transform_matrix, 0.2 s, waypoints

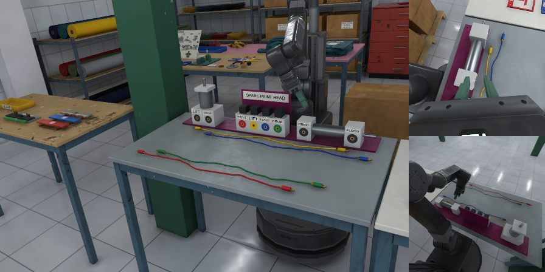R 378 132 192, -16 45 -88, 94 33 0, 32. Base. Camera 1736 579 684, -75 -53 -40, -54 83 -11
matrix: -0.292 0.944 -0.156 0.378 0.831 0.331 0.446 0.132 0.473 0.000 -0.881 0.192; gripper: 0.032
base: 0.000 0.000 0.000

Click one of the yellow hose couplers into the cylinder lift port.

matrix: -0.413 0.880 -0.235 0.386 0.765 0.475 0.435 0.106 0.495 0.000 -0.869 0.188
